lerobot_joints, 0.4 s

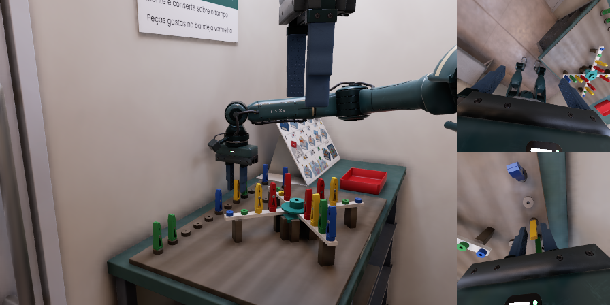R joints 65 65 -67 63 -99 85 -62, 487 -536 60, 0 0 -100, 86 -51 0, 28. L joints 141 14 -118 87 -40 85 -121, 416 34 362, 0 0 -100, 0 -100 0, 110. Torso joints 456. Base. Camera 492 433 387, 2 -97 -23, -100 -1 -1
{"right_j1.pos": 65.2, "right_j2.pos": 64.7, "right_j3.pos": -67.3, "right_j4.pos": 63.5, "right_j5.pos": -99.2, "right_j6.pos": 85.3, "right_j7.pos": -62.1, "right_grip.pos": 25, "left_j1.pos": 141.2, "left_j2.pos": 13.5, "left_j3.pos": -117.5, "left_j4.pos": 87.4, "left_j5.pos": -40.0, "left_j6.pos": 84.5, "left_j7.pos": -121.1, "left_grip.pos": 100, "t1.pos": 455.5, "forward.pos": 0.0, "left.pos": 0.0, "turn_left.pos": 0.0}

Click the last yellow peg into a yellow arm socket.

{"right_j1.pos": 65.0, "right_j2.pos": 64.7, "right_j3.pos": -67.3, "right_j4.pos": 63.4, "right_j5.pos": -99.2, "right_j6.pos": 85.1, "right_j7.pos": -62.2, "right_grip.pos": 0, "left_j1.pos": 141.2, "left_j2.pos": 13.5, "left_j3.pos": -117.5, "left_j4.pos": 87.4, "left_j5.pos": -40.0, "left_j6.pos": 84.5, "left_j7.pos": -121.1, "left_grip.pos": 100, "t1.pos": 455.5, "forward.pos": 0.0, "left.pos": 0.0, "turn_left.pos": 0.0}
